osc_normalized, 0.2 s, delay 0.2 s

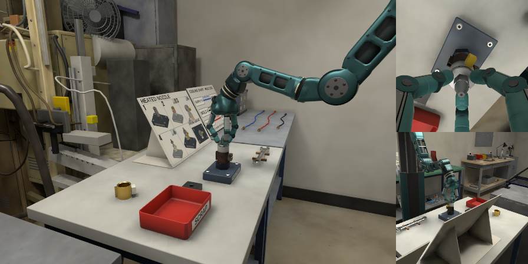R 580 101 132, 0 1 -100, -94 -33 0, 26, tips 0 -22 152, 18 11 153, -18 11 153. Base. Camera 47 780 369, 68 -70 -24, -72 -70 0

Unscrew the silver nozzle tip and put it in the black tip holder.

[0.000, 0.000, 0.000, 0.000, 0.000, 0.000, 0.75, 0.000, 0.016, -0.005, -0.010, -0.002, -0.007, 0.008, -0.006, -0.008, 0.000, 0.000, 0.000]
